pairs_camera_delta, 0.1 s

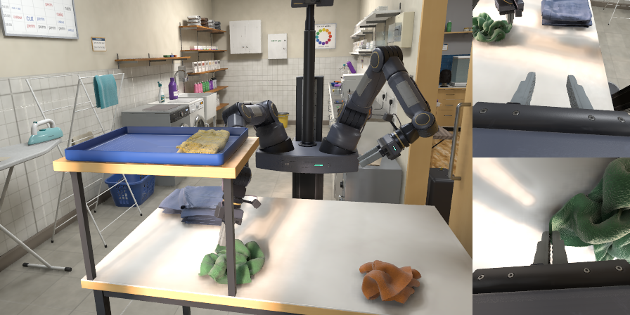R -45 275 1230, -23 97 0, 41 10 -90, 3. L 431 12 1281, -78 53 33, 22 -26 94, 48. Base. Camera 1415, -3 -96 -27

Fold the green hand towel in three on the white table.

R: position x=+21 y=-22 z=+10 rotation rx=+0.1 ry=+0.0 rz=+0.0 grip=+1 | L: position x=+0 y=+0 z=+0 | base forward=+0 left=+0 turn_left=+0.0
